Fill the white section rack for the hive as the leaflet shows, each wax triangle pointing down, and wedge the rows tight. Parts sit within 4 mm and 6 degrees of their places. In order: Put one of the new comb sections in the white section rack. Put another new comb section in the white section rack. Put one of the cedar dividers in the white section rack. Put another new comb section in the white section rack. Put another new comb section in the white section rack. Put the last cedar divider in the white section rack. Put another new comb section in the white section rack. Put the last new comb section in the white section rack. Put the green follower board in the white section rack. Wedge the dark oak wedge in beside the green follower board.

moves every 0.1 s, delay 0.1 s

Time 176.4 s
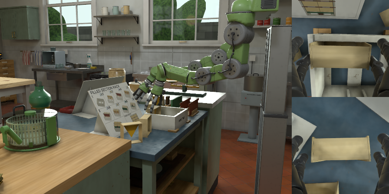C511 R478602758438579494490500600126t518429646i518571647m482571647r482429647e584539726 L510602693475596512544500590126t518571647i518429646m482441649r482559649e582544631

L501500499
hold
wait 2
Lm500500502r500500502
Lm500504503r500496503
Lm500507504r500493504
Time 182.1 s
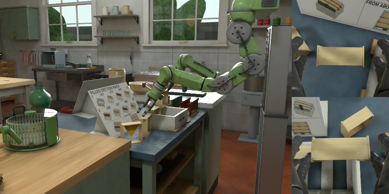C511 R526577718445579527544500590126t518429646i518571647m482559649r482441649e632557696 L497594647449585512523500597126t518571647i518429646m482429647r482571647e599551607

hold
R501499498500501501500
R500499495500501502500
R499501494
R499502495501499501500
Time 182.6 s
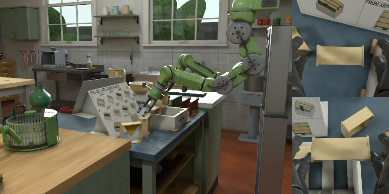C511 R526577717444578528545500590126t518429646i518571647m482559649r482441649e633557695 L497594647449585512523500597126t518571647i518429646m482429647r482571647e599551607

R499505497
R500509499500500501500
R502514499500500502500
R504518498501500504500
R506519497503500506500
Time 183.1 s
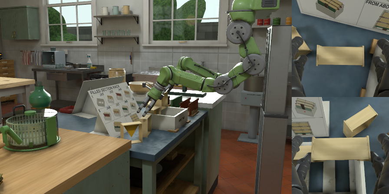C511 R526581716442577528544500590126t518429646i518571647m482559649r482441649e635558695 L497594647449585512523500597126t518571647i518429646m482429647r482571647e599551607

R508519496504500507500
R509519496504500508500
R509519496504500509500
R508520496504500508500
R506520497503500506500
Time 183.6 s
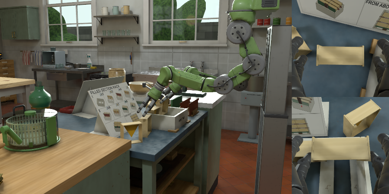C511 R529591714433566533544500590126t518429646i518571647m482559649r482441649e648562695 L497594647448585512523500597126t518571647i518429646m482429647r482571647e599551607

R504519498
R502516499500500502500
R500510500
R501505500
hold
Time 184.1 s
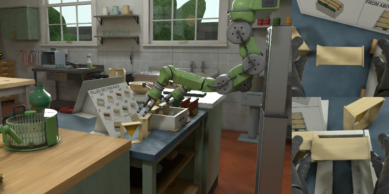C511 R530599714430563534544501590126t518429646i518571647m482560649r482441649e651564695 L497594647449585512523500597126t518571647i518429646m482429647r482571647e599551607

hold
hold
Rm500500502r500500502
Rm500496503r500504503
Rm500493504r500507504
Rm500495503r500505503
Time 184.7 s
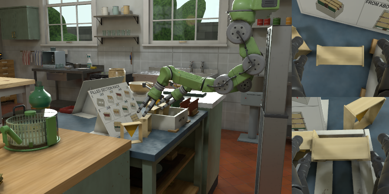C511 R530599714430563534544501590126t518429646i518571647m482561651r482440651e651564695 L497594647449585512523500597126t518571647i518429646m482429647r482571647e599551607

Rm500498502r500501502
Rm500505499r500494499
R500500500
Rm500512496r500489496
Rm500510496r500491496
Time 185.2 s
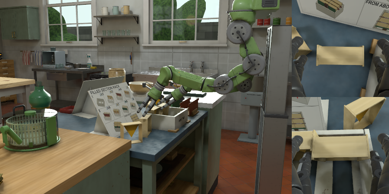C511 R530599714430563534544501590126t518429646i518571647m482565651r482434651e651564695 L497594647449585512523500597126t518571647i518429646m482429647r482571647e599551607

Rm500506497
Rm500502498
Rr500499499
hold
R502493499t500507500i500495499m500495499r500505499 L499495501500501501500
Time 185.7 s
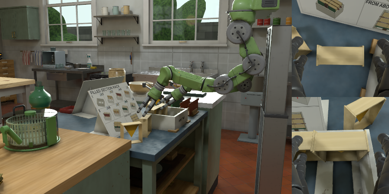C511 R530599714430563534544501590126t518429646i518571647m482573647r482426647e651564695 L497594647448585512523500597126t518571647i518429646m482429647r482571647e599551607

R504483498t500512500i500490499m500489499r500511499 L495487503500504501500
R504475503501497499500t500511500i500489499m500489499r500510499 L492478505501507502500
R503473513501491497500t500508500i500488500m500489500r500510499 L490471507501510503500
R502478522501486496500t500505500i500487500m500488500r500511500 L490470507501510503500
R499485528502483495500t500504500i500487500m500487500r500512500 L491475506501508502500
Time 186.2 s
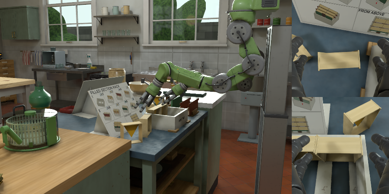C511 R531591715429564531539499592101t518442647i518558646m482561646r482439647e652562695 L494587649448583518532500595126t518571647i518429646m482429647r482571647e596550608

R499490532502481495500t500505500i500487500m500488500r500512500 L494484504501505501500
R501492532502480495500t500506500i500487500m500488500r500512500 L497492502500503501500
R506492530502480495500t500507500i500488500m500488500r500512500 L500497500
R510492528502481495500t500508500i500495500m500488500r500512500
R514491528502481495500t500509500i500495500m500495500r500505500
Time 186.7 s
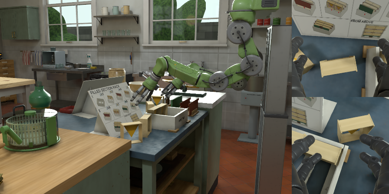C511 R532586732429570507503494600070t518452647i518537646m482540646r482459647e643560695 L491579651447582523540500592126t518571647i518429646m482429647r482571647e593548609

R517492527502480494500t500509500m500495500r500505500
R520492526502480494500t500510500i500497500r500504500
R521492525502480494500t500504500i500493499m500492499r500508499
R523493525502480494500t500515497i500476494m500475494r500525494
R524493525502481494500t500503500i500500501m500501500r500500501
